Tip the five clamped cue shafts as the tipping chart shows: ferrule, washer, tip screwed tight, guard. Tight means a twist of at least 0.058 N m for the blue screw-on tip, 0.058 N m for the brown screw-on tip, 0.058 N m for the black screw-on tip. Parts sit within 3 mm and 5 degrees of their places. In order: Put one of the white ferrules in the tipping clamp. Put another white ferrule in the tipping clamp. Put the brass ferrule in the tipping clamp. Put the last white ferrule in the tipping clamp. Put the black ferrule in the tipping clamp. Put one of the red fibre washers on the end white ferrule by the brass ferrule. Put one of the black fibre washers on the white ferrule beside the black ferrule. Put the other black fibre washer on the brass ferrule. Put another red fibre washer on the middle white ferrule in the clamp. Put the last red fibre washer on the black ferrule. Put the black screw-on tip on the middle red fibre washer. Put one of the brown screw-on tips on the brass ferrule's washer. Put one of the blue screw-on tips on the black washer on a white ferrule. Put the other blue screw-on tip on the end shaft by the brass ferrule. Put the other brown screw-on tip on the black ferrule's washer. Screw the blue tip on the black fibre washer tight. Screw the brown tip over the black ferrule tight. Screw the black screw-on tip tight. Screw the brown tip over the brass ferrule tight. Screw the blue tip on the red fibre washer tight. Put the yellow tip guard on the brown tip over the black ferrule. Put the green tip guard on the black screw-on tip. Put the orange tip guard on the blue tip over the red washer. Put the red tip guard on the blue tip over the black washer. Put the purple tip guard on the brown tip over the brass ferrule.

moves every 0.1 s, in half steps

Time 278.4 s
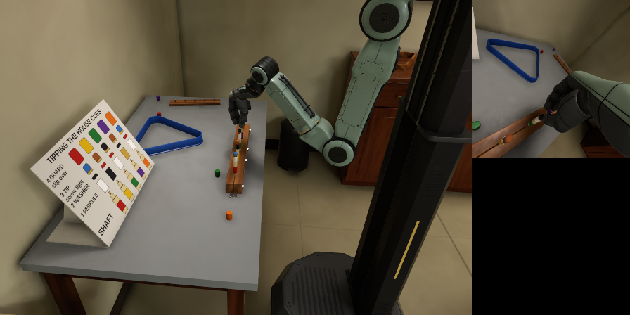C534 R504655537499600500450500587011t519538648i529565647m509573650r487550571e584651485

R513494544500468500500i501506502r500499507
R512498548500466500500r500499506
R511496550500466500500i501502501
R511498550500466500500t500500501m500499500
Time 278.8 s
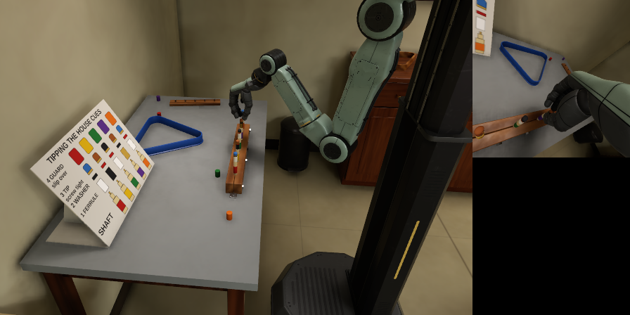C534 R506654546500600500432500573012t519540648i530571649m508573650r487549578e584651489

R512500548500466500500i500501500r500500501
R511506545502466501500
R511512543502468501500
R509518531500472500500
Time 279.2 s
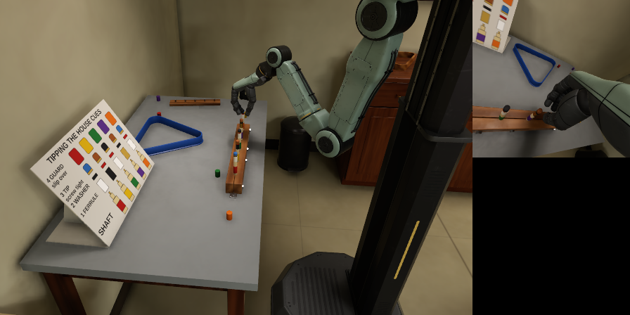C534 R509655557500600500414500550013t519540649i531572650m508572650r487549580e582650495

R504524518500478500500
R501526508500488500500
R500524503500496500500
R502518501
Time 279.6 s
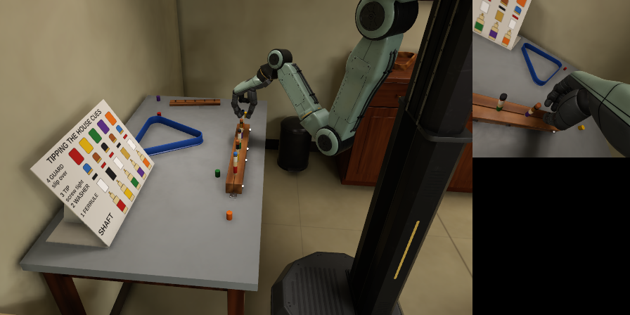C534 R509661560500600499409500540013t519540649i530572650m508572650r487549580e583650495

R501510498
R500504500
R498502499
hold
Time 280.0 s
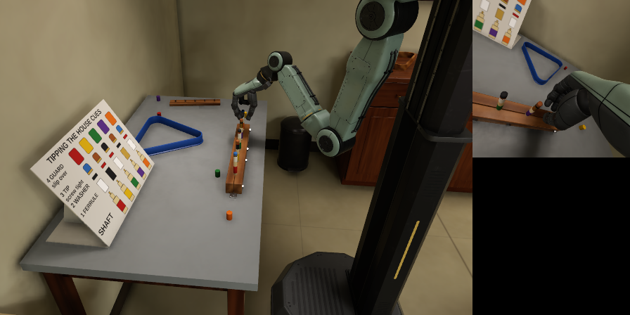C534 R509662560500600499409500541013t519540649i530572650m508572650r487549580e583650495

hold
hold
R487500498503498500500
R471500492
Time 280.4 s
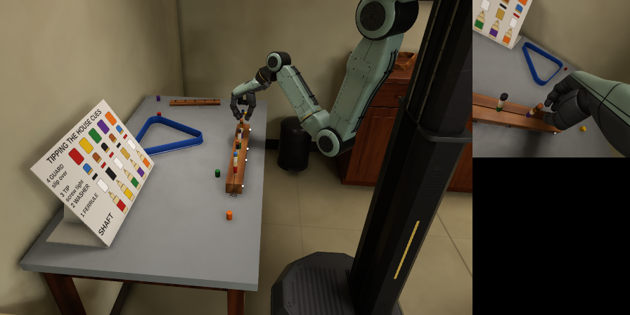C534 R507662560500600501408500540013t519540649i530572650m508572650r487549580e583650495

R462500460
R467500429
R499500433
R526498457t510508499
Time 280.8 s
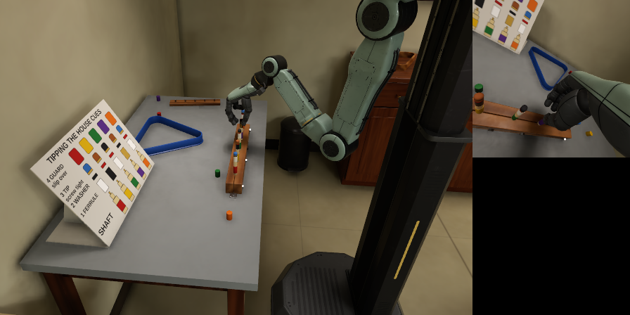C534 R504662549500600501408500540015t517538649i531572650m508572650r487549580e585651490

R533500502t503503499
R528500540t501501499
R526500559t499499500
R528502557498502499500m498490496
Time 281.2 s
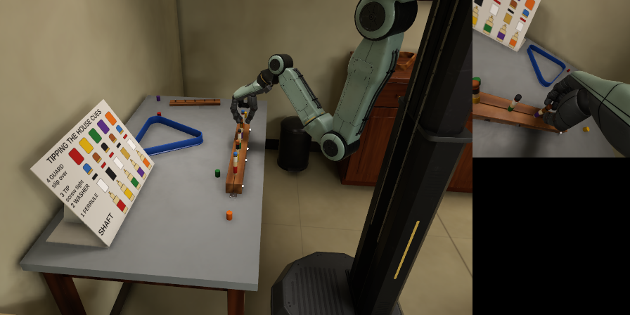C534 R509662553500600500408499539015t520541648i532575650m509575651r487549580e586651490

R500500544m499495498
R468498521i498491498m500499500
R451498472i500497500m500501501
R459500433
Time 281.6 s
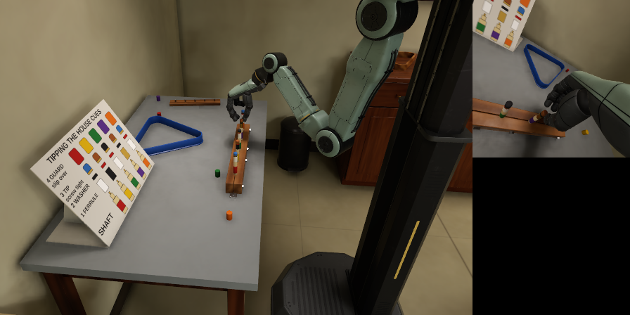C534 R504662555501600500408500540016t511536649i531571650m508572650r487549580e582650494

R497500433i500501500
R527500456t510508499
R534500500t503503500
R527500537t501501500
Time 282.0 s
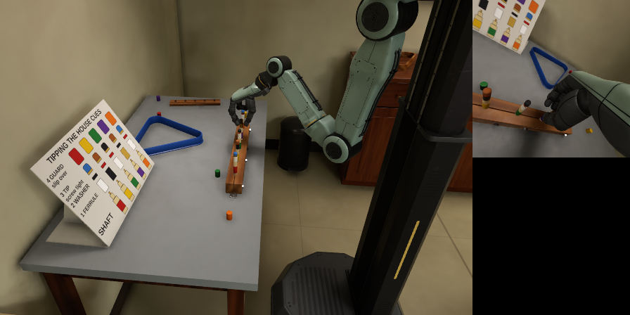C534 R508662548499600501408499539016t520540649i530572650m509579652r487549580e587651488

R528502557t499500500
R528502557m499490496
R500500544m500494498
R468498521i498491498m500499499
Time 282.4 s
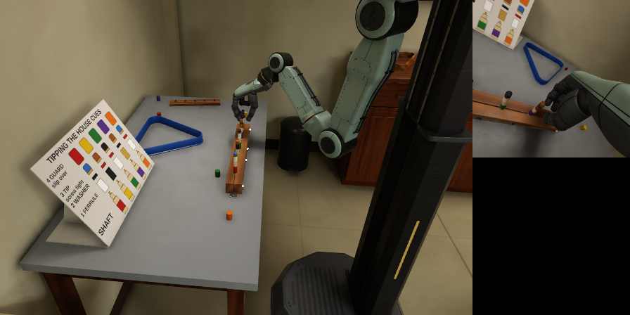C534 R509662559500600500408500540012t519540649i531573650m508571649r487549580e584651493

R453498473m500501500
R459500433i500499500
R495502432t503501500m500501501
R527500456t510508499
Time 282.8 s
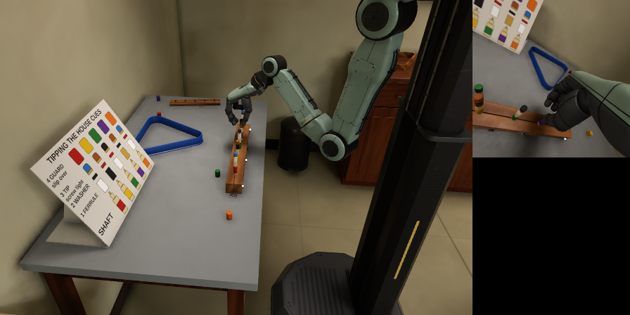C534 R505662548500600501408500540014t519539649i530571650m508572650r487549580e585651490

R536500501t503503499i500501500
R526500539t500501500
R526502559m499496498
R526502559m498489496
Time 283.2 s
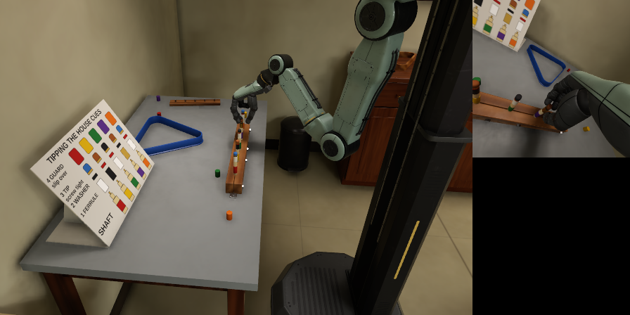C534 R510662555500600500408500539017t520541649i532579651m508574650r487549580e586651490

R500498544
R469498519i499491498m500499500
R451500472i500497500m500501501
R458500432
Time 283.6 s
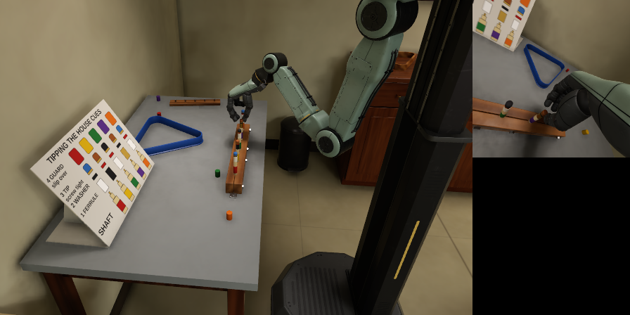C534 R504662555501600500408500540016t511536649i531571650m508571650r487549580e582650494

R495500432t503501500i500501500
R527498456t510508499
R536500501t503502500
R528500540t501500500
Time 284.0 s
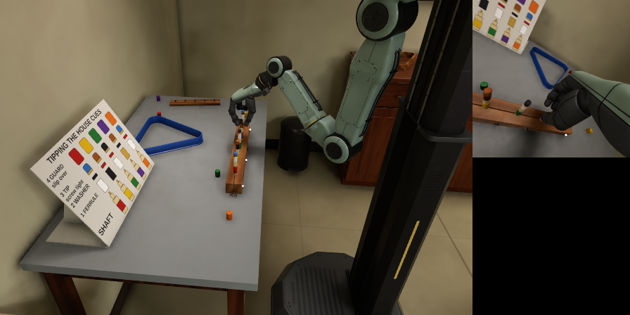C534 R508662548499600501408499539016t520540649i531572650m509579652r487549580e587651488

R526502559t499500500m500496498
R526502559t499500500m499489496
R500500544
R469500522i498491498m500499500
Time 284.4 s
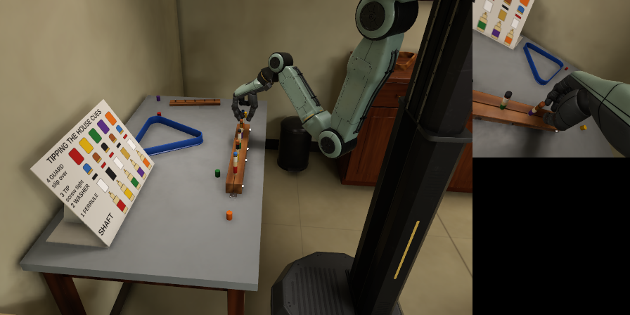C534 R509662559500600500408500540013t519540649i531573650m508571649r487549580e584651493

R453500473m500501500
R458500432i500499500
R495500432m500501500
R527498456t509508499
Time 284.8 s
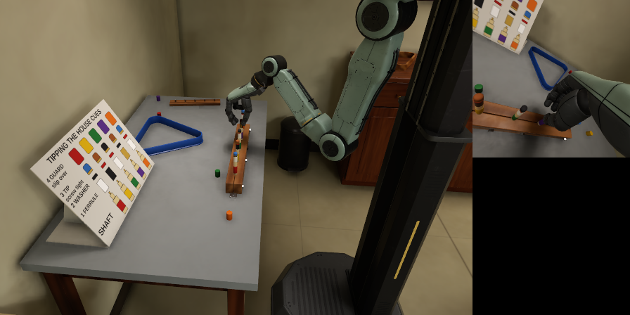C534 R505662548500600501408500540013t519539649i531572650m508572649r487549580e585651490

R536500501t502502499
R528502540
R526502559
R528502560m498490497
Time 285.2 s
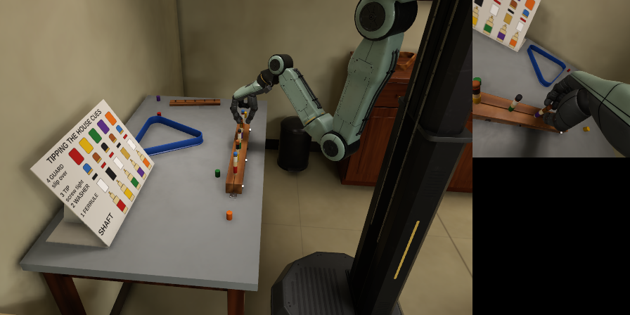C534 R510662554499600500408499539017t520540648i533578651m509574650r487549580e586651490

R500500544m499493498
R469500522i497491498m500499500
R453500473
R459500433t500500501
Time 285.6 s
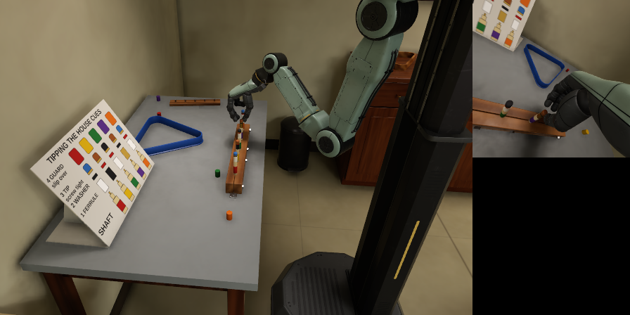C534 R504662555501600500408500540016t513536648i530571650m508572650r487549580e583650494

R495500432i500501500
R526498457t508507499
R536500501t502502499
R528500540
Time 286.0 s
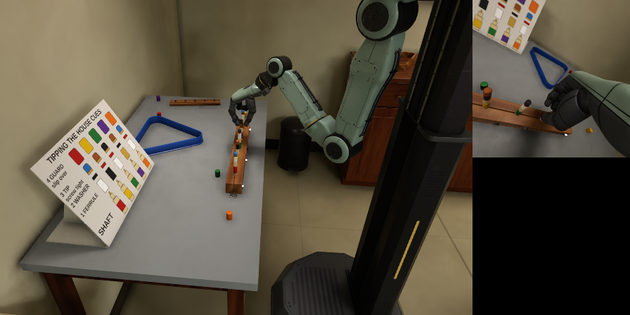C534 R508662548499600500408499539015t520540648i530572650m510578652r487549580e587651488

R526502559t499500500
R528504560m498490496
R501500546m499493497
R469498522i498491498m499499500
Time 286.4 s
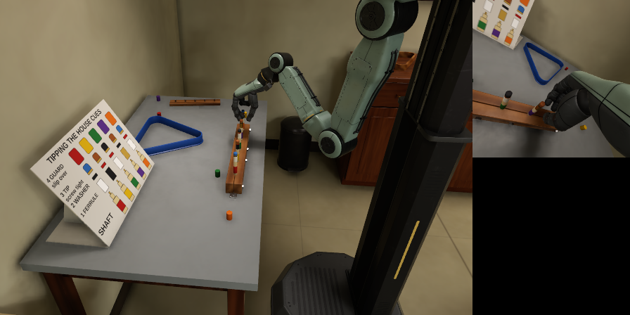C534 R509662559500600500408500540012t520540648i531574650m508571649r487549580e585651493

R453500473m500501501
R458502432i500499500
R495500432
R527498456t510507500
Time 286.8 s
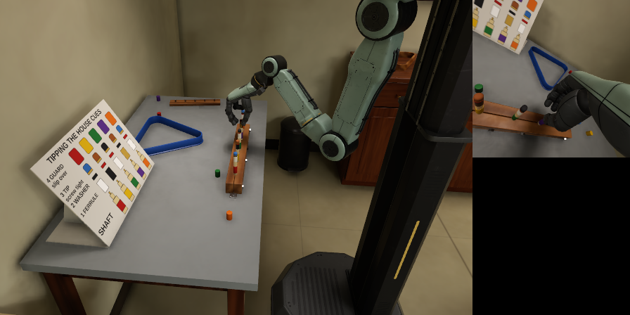C534 R505662548500600501408500540013t519539649i530572650m508572650r487549580e585651490

R536500501
R526500539t501500500
R526502559t499500500
R529502563m498490497
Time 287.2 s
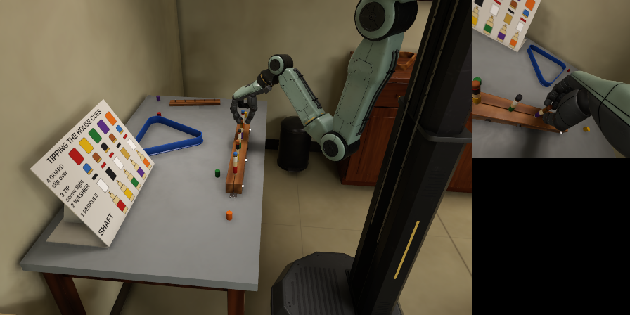C534 R510662554499600500408500539017t520540649i533579652m509574651r487549580e586651490

R501500546m499492497
R469498522i498491498m500498499
R453500473m500501500
R458500432i500499500
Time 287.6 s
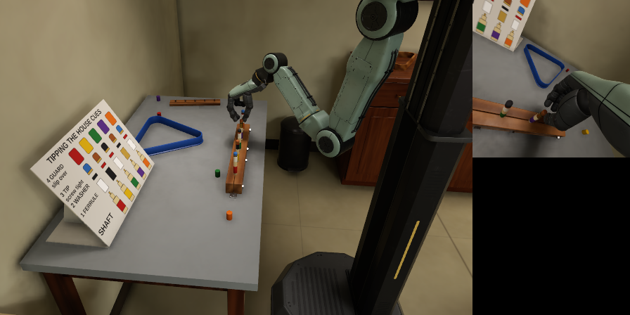C534 R504662555501600500409500540015t512537649i531571650m508571649r487549580e583650494

R495500432i500501500
R525498456t510507499i500501500
R520500502t503502499
R499500539t501500500
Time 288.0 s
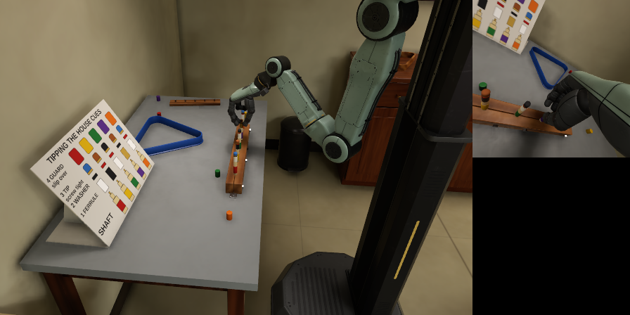C534 R506662549500600501408500540013t520540648i531572650m509574650r487549580e587651488

R493500540t499500500
hold
hold
R501498498
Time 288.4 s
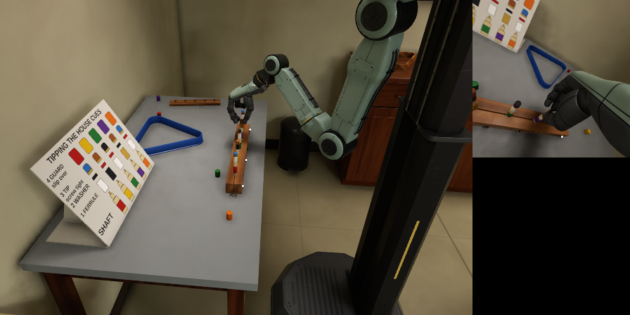C534 R506662552500600500408500540013t520540649i531572650m508572650r487549580e584651491

hold
hold
hold
R500500497
